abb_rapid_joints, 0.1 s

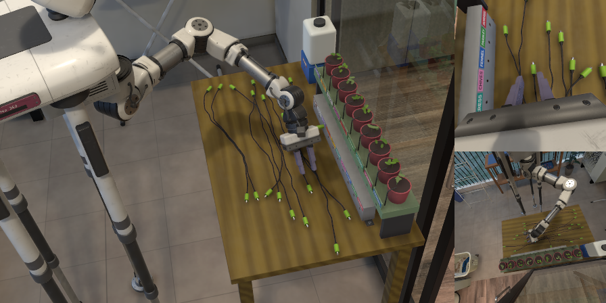R joints -29 91 106 102 -110 -44 38, 684 -298 65, -10 -56 -82, -99 16 1, 28. Torso joints 673. Base. Camera 37 -1233 1335, 27 64 -72, 88 -47 -10
MoveAbsJ [-29.4,91.0,106.3,102.0,-109.8,-44.1,38.4], vmax, fine, tool0;
g_MoveTo 27.9;
Set_torso [672.9];
Set_base [0.0,0.0,0.0];

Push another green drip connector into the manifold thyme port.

MoveAbsJ [-27.1,87.9,105.6,98.6,-110.9,-47.6,45.6], vmax, fine, tool0;
Set_base [0.2,-0.1,0.0];
